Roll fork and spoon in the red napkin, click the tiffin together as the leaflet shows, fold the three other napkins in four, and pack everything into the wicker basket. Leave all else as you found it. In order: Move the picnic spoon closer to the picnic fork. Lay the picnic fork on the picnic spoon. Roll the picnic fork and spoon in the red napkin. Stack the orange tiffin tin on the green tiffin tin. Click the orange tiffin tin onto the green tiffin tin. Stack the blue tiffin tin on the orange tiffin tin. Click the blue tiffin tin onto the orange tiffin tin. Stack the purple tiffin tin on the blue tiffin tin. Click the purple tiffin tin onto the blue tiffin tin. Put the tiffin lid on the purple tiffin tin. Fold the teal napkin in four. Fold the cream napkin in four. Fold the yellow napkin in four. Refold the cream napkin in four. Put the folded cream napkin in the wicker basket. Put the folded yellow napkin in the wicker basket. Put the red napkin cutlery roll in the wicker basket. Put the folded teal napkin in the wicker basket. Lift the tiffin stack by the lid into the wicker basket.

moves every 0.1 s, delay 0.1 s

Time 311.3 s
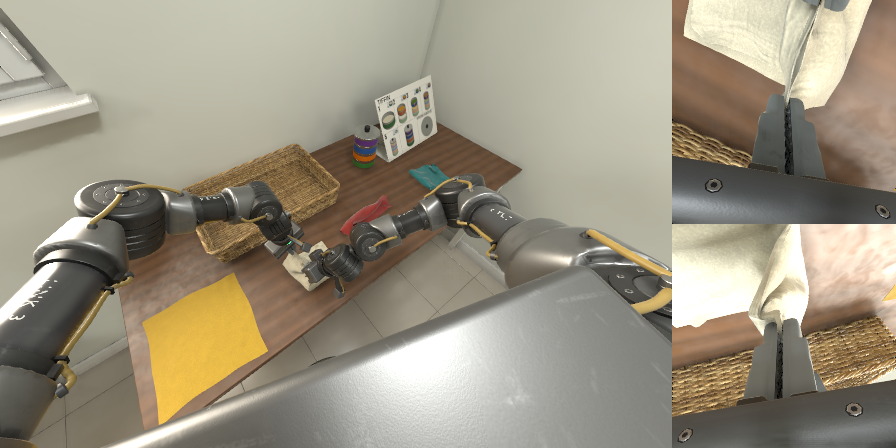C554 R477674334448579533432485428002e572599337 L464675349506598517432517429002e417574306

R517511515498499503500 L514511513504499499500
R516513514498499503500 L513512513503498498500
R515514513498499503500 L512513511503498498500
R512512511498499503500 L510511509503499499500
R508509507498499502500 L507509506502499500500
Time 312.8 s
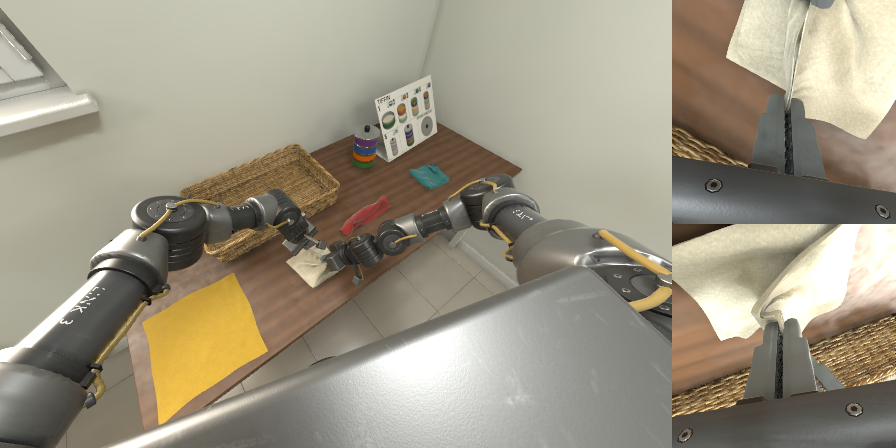C554 R488682344441576528435476428002e585598335 L474683357508596525435524428002e430582305

hold
hold
hold
R504503501500501501500 L504503502501501499500
R509506503499503501500 L509507504502503499500
R514510505499504502500 L514510506503504499500
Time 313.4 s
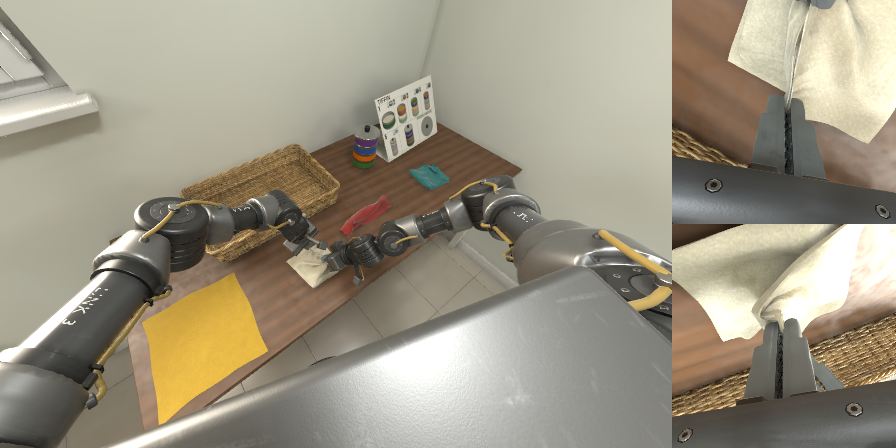C554 R490683345441575529434475429002e587598334 L476685358510596526434526429002e432584304

R516513506498505502500 L516512508503504499500
R516515506498505502500 L516515508503505499500
R513516504498505503500 L515515507503505499500
R510514503499504502500 L512513505502504498500
R507510502499503501500 L508509504
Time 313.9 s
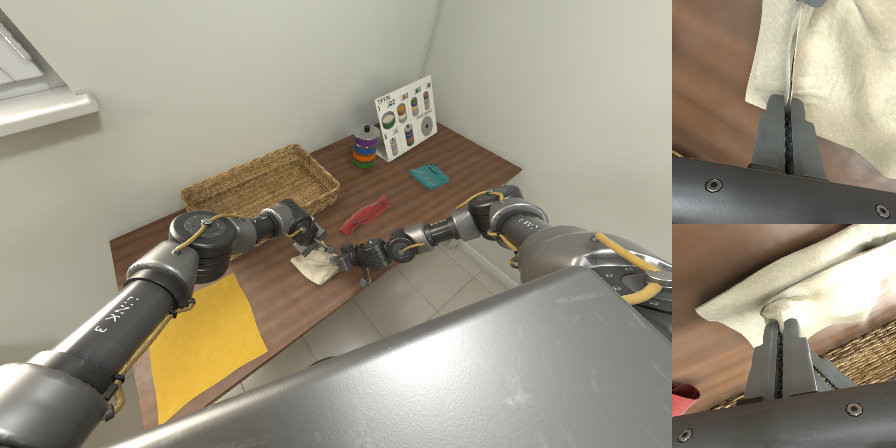C554 R496690347440574531430470436002e591601330 L483691362514595529429530436002e440589302

R503505501 L504504502501501499500
L501501501
hold
R501500500
hold
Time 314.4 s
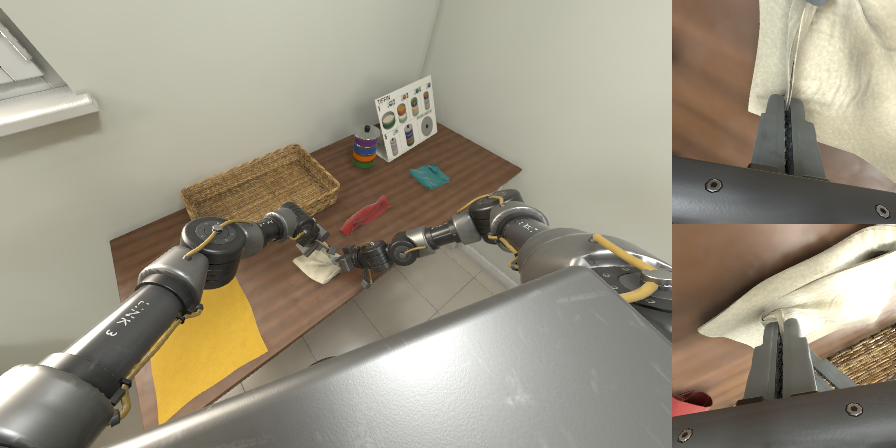C554 R498692348440574532429469437002e591603329 L485693363515594530429531437002e444592301

L500500500
hold
R501500500500500500520 L501500500500500500520
R502500501 L502501501501500500500
R502500502 L502501502501500499500
R502499502 L502500502501500499500
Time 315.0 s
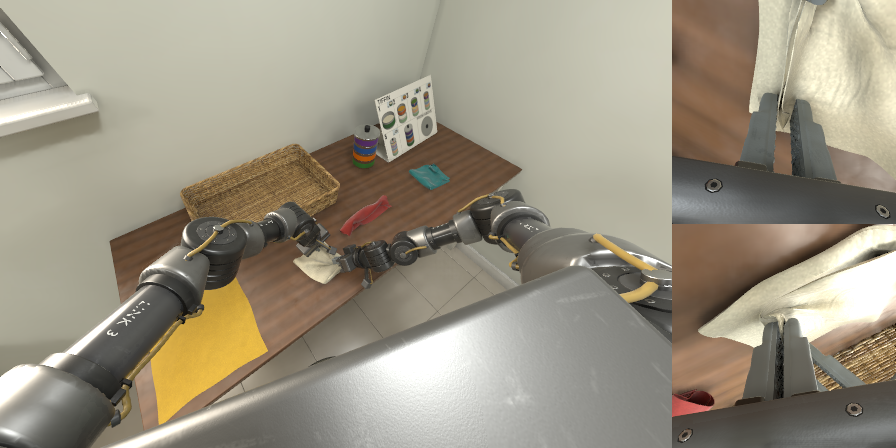C554 R499692348440574532429469437016e592603329 L485693363516594530429532438022e445592300

R502499502 L502500502501500499500
R502500502 L503500502501500498500
R504500504 L504499503502500498500
R508499508501500499500 L506498506504500497500
R511498510501500498500 L507498506505500497500
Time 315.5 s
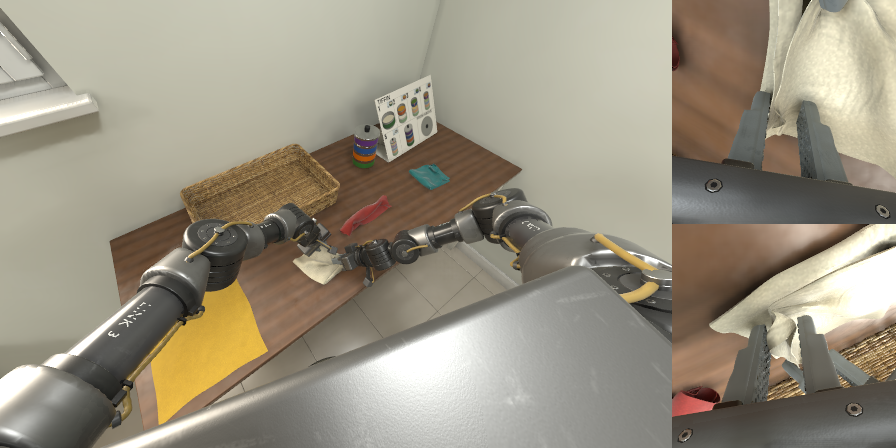C554 R500692350440574532429469437022e593602329 L486693364518593532430535438022e445593300

R513496508502500498500 L506498505505500497500
R511493504502500498500 L504494503504499497500
R508488500501500498500 L501488501502499497500
R505485499500500498500 L498483500
R504484499500500498500e505487505 L497483499
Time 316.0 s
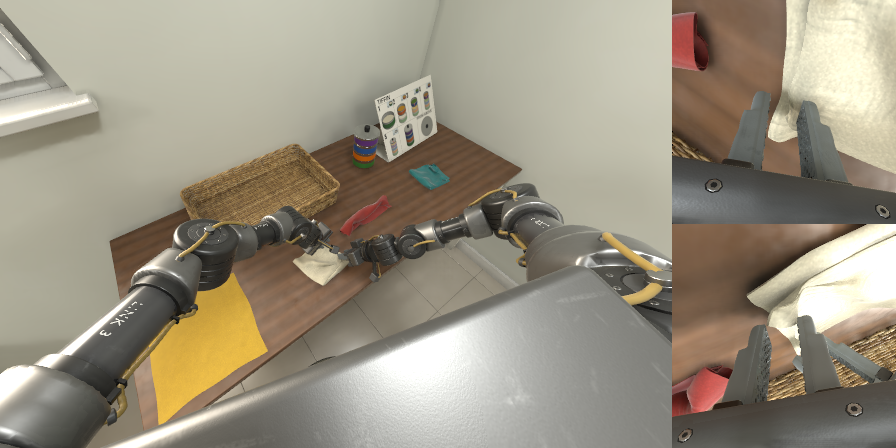C554 R506689353443575533428474436022e597598329 L489690366523589539432543440022e440592301

R503484498e505487505 L498484499
R503484498501500499500 L497484499501500500500
R502488499 L497487499
hold
R500499500
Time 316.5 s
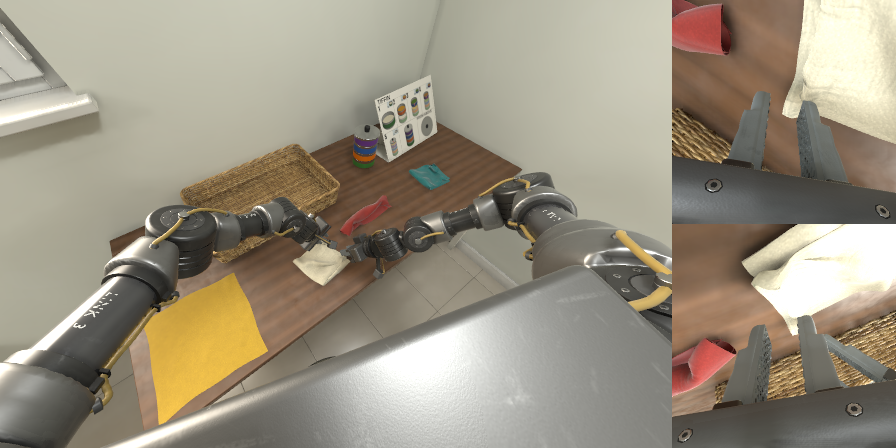C554 R507681352445576534427476436022e600593331 L488682366523589540433544441022e432586303

hold
hold
R499499497497503499516 L494498494498501501516
R498498493494507498500 L487497487497501502500
R495497490492511498500 L479496481495500503500
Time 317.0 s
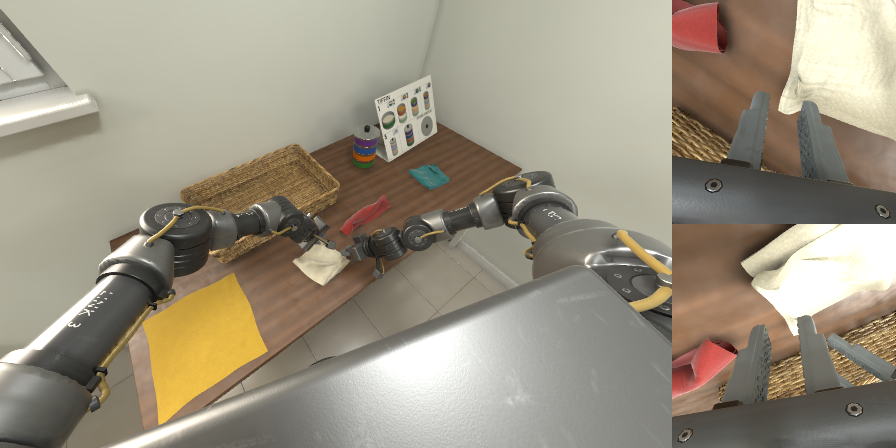C554 R507681351447578533425475439022e600592331 L486681364522590538432542441031e431585304

R494498487490513497500 L475496477494500504500
R494498486490514497500 L474495476494501504500
R495498486490514497500 L475496475494501504500
R496499484489514497500 L475497476494500505500
R496499484489515497500 L476498476493500505500
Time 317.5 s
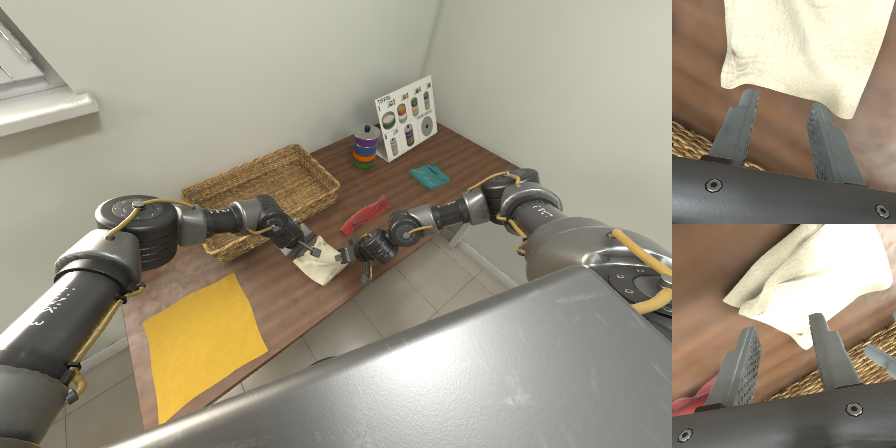C554 R505679344458586530412470464038e594593334 L473679352516594529428531437038e419581304

R495499483490515497500 L475499475493501504500
R493499483490514497500 L474499475494501503500
R493500482489514497500 L474500476496500503500
R494500481489514497500 L474501476496500502500
R495501481491515496500 L475501476496500502500
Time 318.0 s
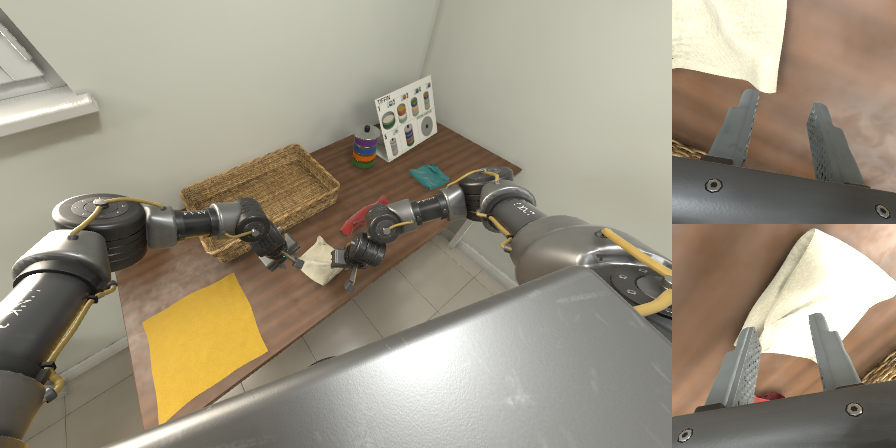C554 R502679335470593522405470495038e582594338 L459679339510598519426520435038e408577302

R494501481492516496500 L475500476496500502500
R494501480493516496500 L476501476496500502500
R494501478493517496500e468504502 L475501476497500501500
R494501478494517496500e468502502 L475501476497500501500
R495501478494517496500e466498502 L475501476496501502500
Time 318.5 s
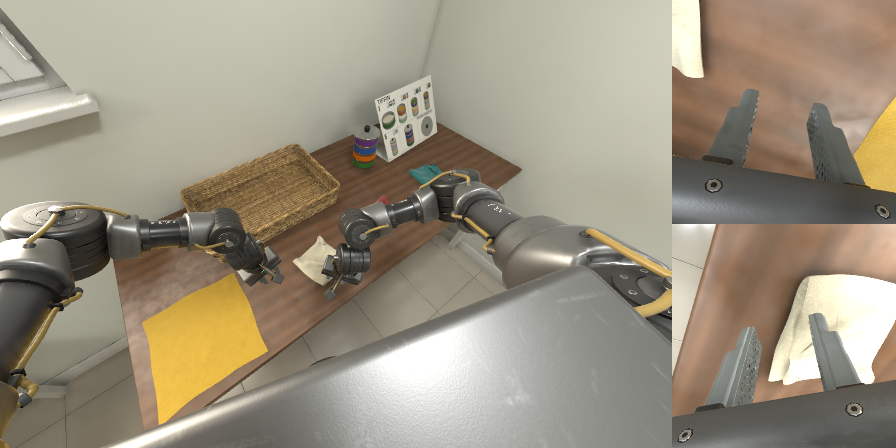C554 R499680324482597516406478528038e567597339 L446679326507599513426514434038e395576297

R495501476494516496500e465495503 L476502477496501502500
R495501475494516496500e465494502 L476502477496500502500
R494501474494517496500e465493501 L475503476497500502500
R494502474494517497500e467493499 L475503476497500501500
R495503473494516496500e469495497 L475503476496500501500
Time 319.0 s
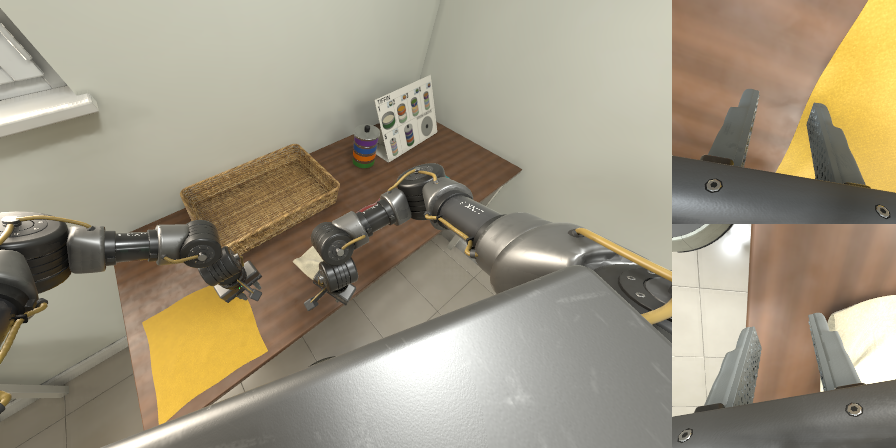C554 R496680311492599509418488557038e548594340 L432680313504600507425507434038e384575291

R495502473494515496500e471495496 L477503478496500501500
R495501477495513497500e477496496 L481503482497500501500
R497501483496510498500e484498497 L486503487498500501500
R499501492498505499500e492499498 L493501493
hold
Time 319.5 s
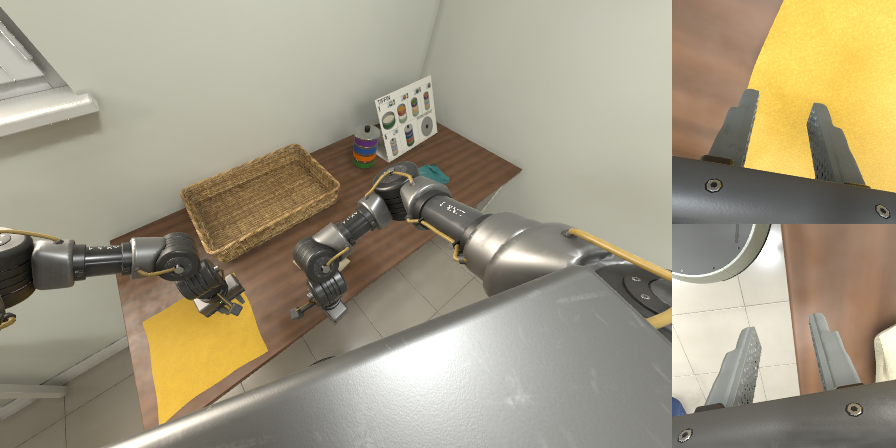C554 R494681299499600502434498575038e535592339 L422682304502600502425503434038e376575285

R500500500
hold
hold
B500500506
B500500518
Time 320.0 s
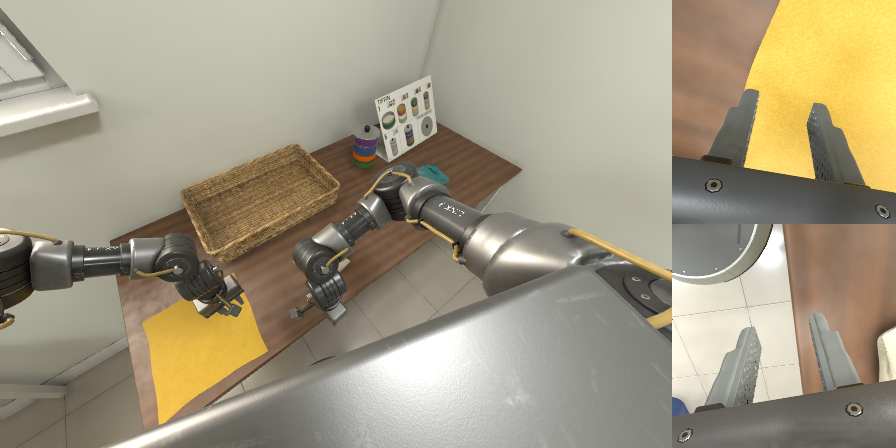C554 R493682299499600502434498575038e534592338 L422682303502600501425502434038e375575284

B500500532
L499500499 B500500543
R498499499 B500500554
L498500499 B500500562
L499500499 B500500568
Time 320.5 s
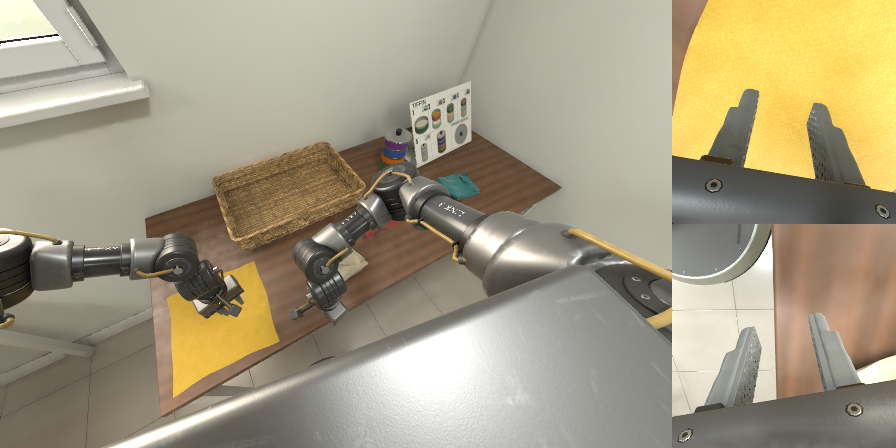C554 R493681299499600502434498575038e537592337 L422682303502600501425502434038e377575287

R500500500 L500500499 B500500573
B500500576
B500500577
B500500573
B500500569
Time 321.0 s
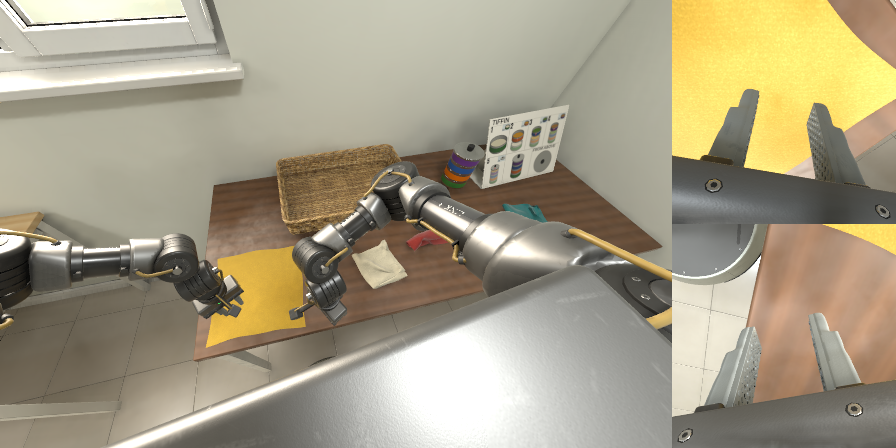C554 R493681299499600502434498575038e538592337 L421682303502600501425502434038e377575288

B500500562
B500500553
B500500543
B500500532
R501500500 L501500501 B500500520
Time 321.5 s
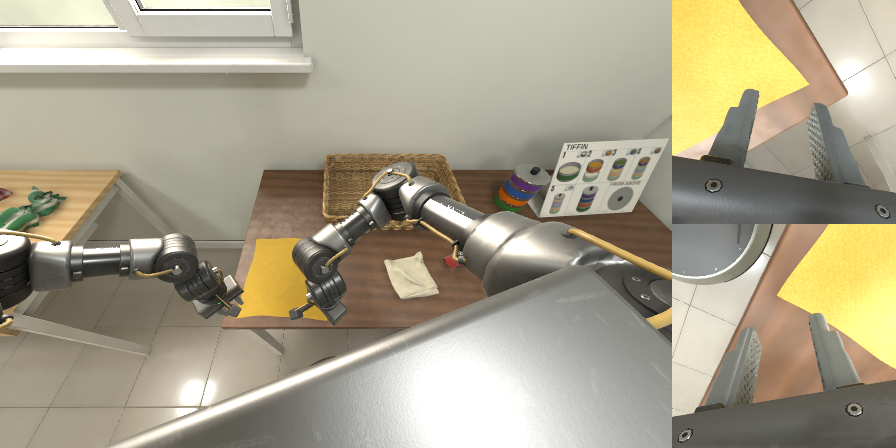C554 R493681299499600502434498575038e536592338 L422682303502600502425503434038e376575286

B500500507
L502500501
hold
R501500500
hold
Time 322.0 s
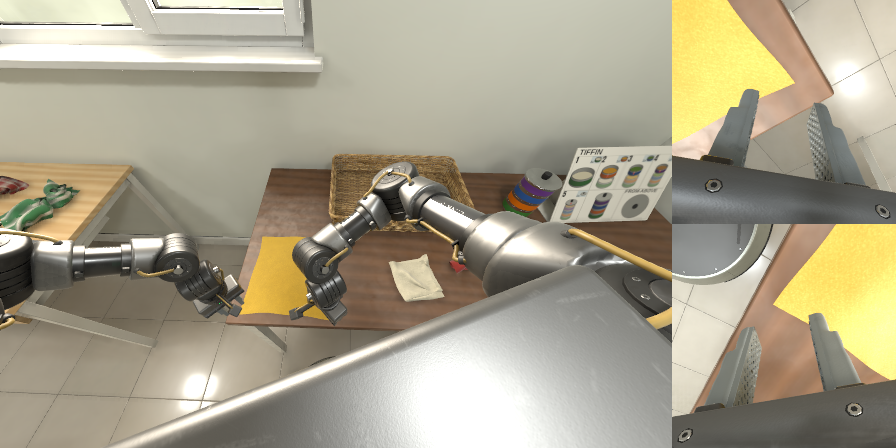C554 R493681299499600502434498575038e534592338 L422682303502600501425502434038e375575284

hold
R500505500 L500505500
R500512501e499503498 L500511501
R499518501e499505497 L500517502
R499520501 L500520502
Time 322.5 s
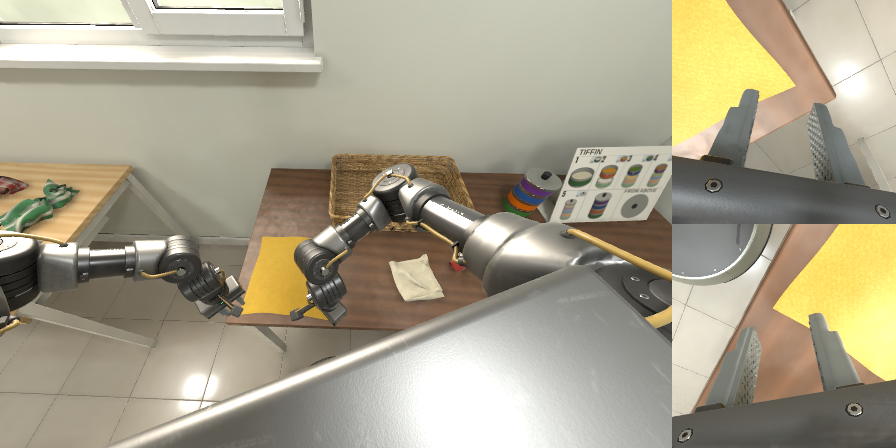C554 R493685299499600502434498575038e534593338 L422685304502600501425502434038e376576284

R499522500 L500521501
R500521500501501501500 L500520500
R500517500 L500517500
R500512500 L500512500
R501506500
